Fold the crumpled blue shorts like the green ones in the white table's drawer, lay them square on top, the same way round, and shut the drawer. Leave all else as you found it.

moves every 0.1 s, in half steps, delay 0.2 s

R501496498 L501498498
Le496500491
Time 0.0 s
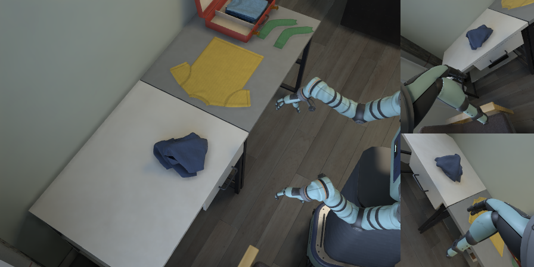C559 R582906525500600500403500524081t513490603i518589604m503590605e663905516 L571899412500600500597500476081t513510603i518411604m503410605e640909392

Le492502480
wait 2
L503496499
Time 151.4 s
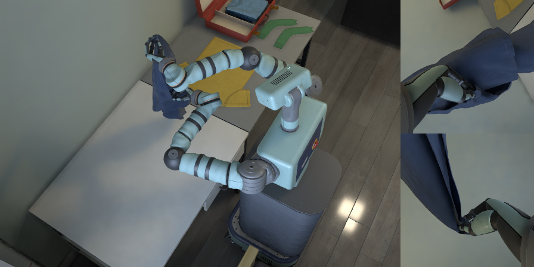C559 R443788529499469595403524507000t514536604i518545606m502540603e532802514 L452868519410543490517512402000t512465604i518461604m503462605e459856437

R505500498487496511500 L481494467504506497500
R505502496484494514500 L475492457504508497500
R505502498481494515500 L474490455504506497500
R506502501481494515500 L476488456504506497500
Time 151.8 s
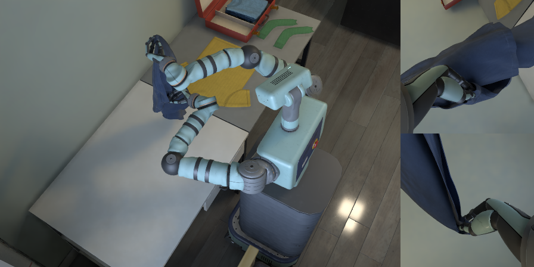C559 R443789529498478598401516502000t514536604i518545606m502540603e532802516 L447868513410544494513514402000t512465604i518461604m503462605e456854427

R506502501483494516500 L477490458504506497500
R506502501482494517500 L476488460504506497500
R507504504480494516500 L476486460504508497500
R508504502481494515500 L476486460505508496500
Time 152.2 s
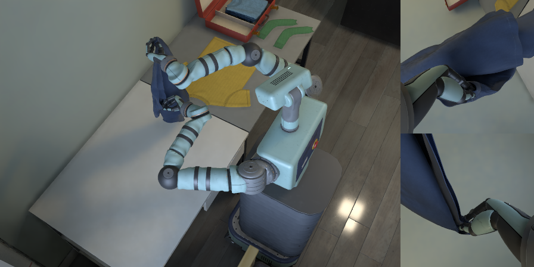C559 R443791529496492600400504496000t514536604i518545606m502540603e533800518 L441866503411546500509517402000t512465604i518461604m503462605e455852413

R507504499481494515500 L477486463505506496500e508480438
R506504501482494517500 L478486465504506497500
R507506504483494516500 L478482465504506497500
R507506504481494515500 L478480465504506497500
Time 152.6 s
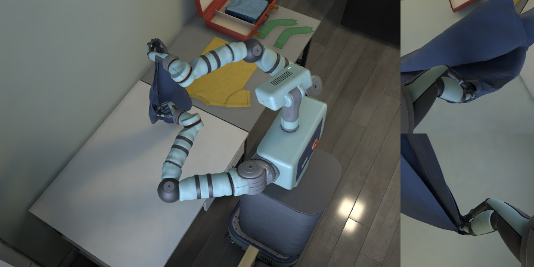C559 R443793529491506599401491492000t514536604i518545606m502540603e535799522 L435863495413548506504520402000t512465604i518461604m503462605e457848398

R508508502480494516500 L479480466504508497500
R508508502480494516500 L479480466505508496500
R506508501481494515500 L478480468505506496500
R505508503483494516500 L479478471504506497500
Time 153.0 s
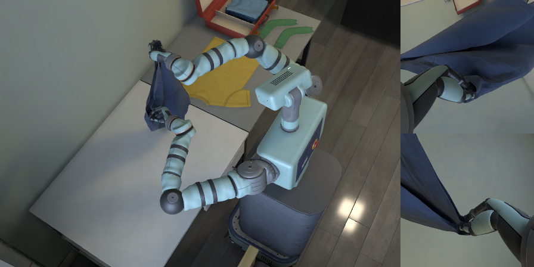C559 R444796530486517597403479490000t514536604i518545606m502540603e536798526 L431860488414550512500522402000t512466604i518461604m503463605e460845389

R507508504483494516500 L479478471504508497500
R507506504481494515500 L479478471504508497500
R508508502480492516500 L481478472504506497500
R508510502482492517500 L481476472504506497500
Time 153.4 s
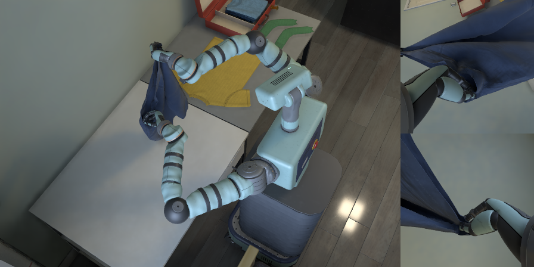C559 R444799530479529593406466489000t514536604i518545606m502540603e538798531 L425856482416552518495525403000t512466604i518462604m503462605e464841379

R508510502483494516500 L482476474504506497500
R507508504481494515500 L483474477504508497500
R505510503481494515500 L481474476506508497500
R507510504481494515500 L483474477506506497500
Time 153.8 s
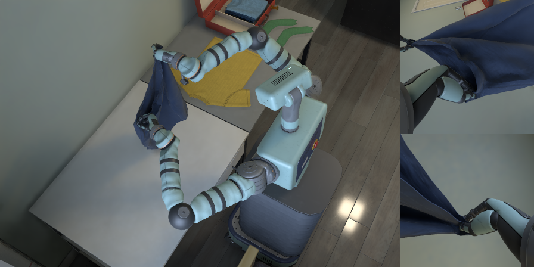C559 R444802530468540586413452490000t514536604i518545606m502540603e540799537 L420851475419553524490528405000t512466604i518462604m503462605e470837372

R508510502480494516500 L484472478504506497500
R508510502482494517500 L484472478504506497500
R507512504483494516500 L485470481504506497500
R507510504481494515500e506506519 L485470481504508497500
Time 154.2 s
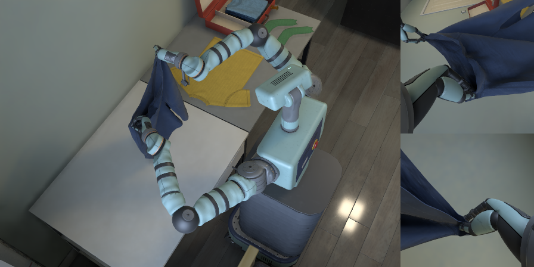C559 R445806530459547578420441494000t514536604i518545606m502540603e541800542 L415846470422554530486532406000t512466604i518462604m503462605e474833368

R507510504481494515500e507506517 L485470481504508497500
R507512504482494517500e505510521 L484468483504506497500
R507514504482494517500 L485466485504506497500
R507512504481494515500 L489466487504508497500
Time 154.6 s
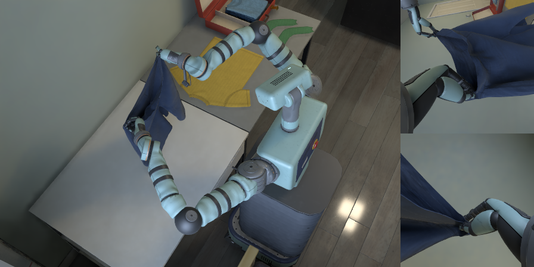C559 R445809530450553569427431500000t514536604i518545606m502540603e543802547 L411840466425555536482535408000t512466604i518462604m503462605e475831367

R507512504481494515500 L490468488504508497500
R507512504483494516500 L491466491505506498500
R507512504480494516500 L492464494505506498500
R507514504480494516500 L492464494505508496500
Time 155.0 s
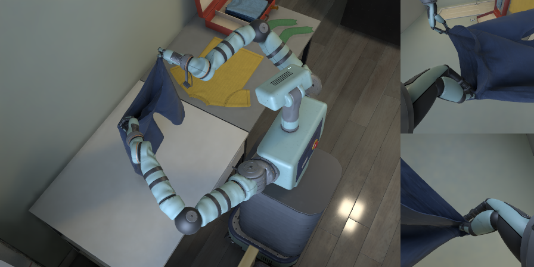C559 R445813530440555558436424507000t514536604i518545606m502540603e544805552 L408834464428556541478538410000t512466604i518462604m503462605e475832367

R509514505483494516500 L492464494505508496500
R507514504483494516500 L491464495504506497500
R507514504481494515500e500518516 L491462495504506497500
R507514504483494516500e500518516 L493462496505506498500e489496517
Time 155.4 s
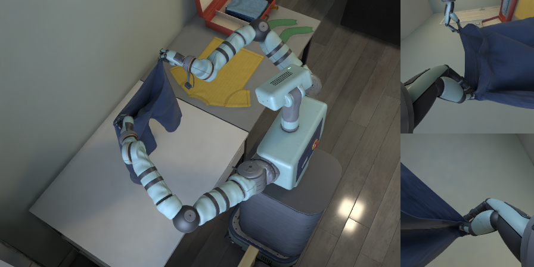C559 R445817531431555547445418516000t514536604i518545606m502540603e544809557 L406827463432556547474541413000t512466604i518462604m503462605e473833369

R507510504486496513500e498518512 L496468498504506500500
R507506504488498510500e501514512 L498476499503504499500
L501484498
L503492499
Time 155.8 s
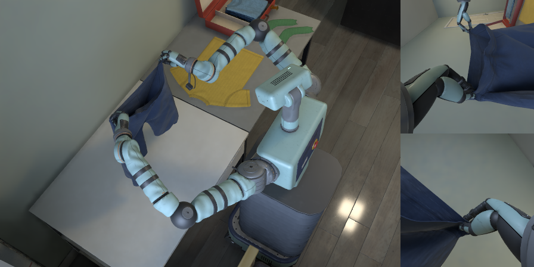C559 R446820531425553538452415524000t514536604i519545606m502540603e545812560 L404820462435556552470544415000t512466604i518462604m503462605e471832372

hold
hold
hold
hold
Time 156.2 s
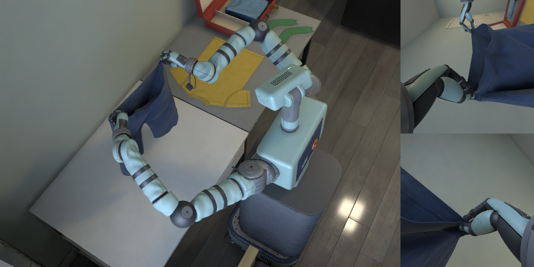C559 R446820531424553538453415524000t514536604i519545606m502540603e545813560 L404820462435556552470544415000t512466604i518462604m503462605e471832372

hold
hold
hold
hold
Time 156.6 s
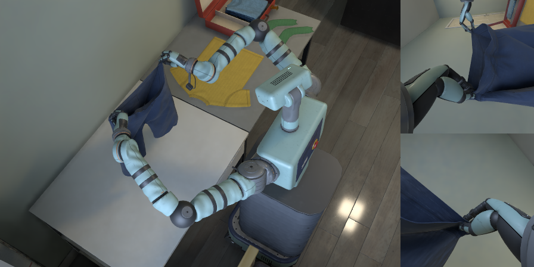C559 R446820531424553538453415524000t514536604i519545606m502540603e545813560 L404820462435556552470544415000t512466604i518462604m503462605e471832372

hold
hold
hold
hold
